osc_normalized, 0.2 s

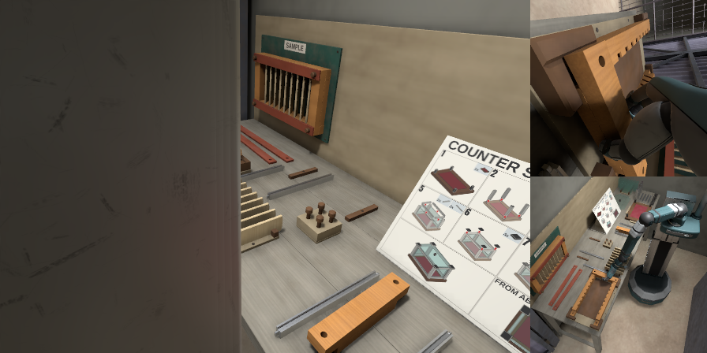R 518 -463 43, -8 -57 -82, 99 -10 -2, 34, tips 15 23 124, 20 72 125, 3 72 125. Base. Camera -251 -36 482, 66 -57 -49, -64 -77 3

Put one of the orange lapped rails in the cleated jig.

[-0.001, -0.008, -0.027, -0.006, 0.002, 0.005, 0.61, 0.000, 0.000, 0.000, 0.000, 0.000, 0.000, 0.000, 0.000, 0.000, 0.000, 0.000, 0.000]
